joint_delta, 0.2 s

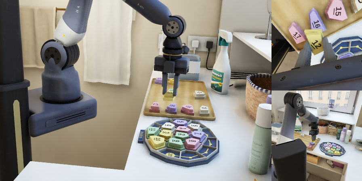R joints 63 29 94 0 57 -86, 247 -372 87, 0 0 -100, 38 -92 0, 26. Torso joints 480. Base. Camera -629 -1000 414, 71 64 -29, 68 -74 4

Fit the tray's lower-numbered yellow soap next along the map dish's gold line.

R575504501500495445495 B500500500
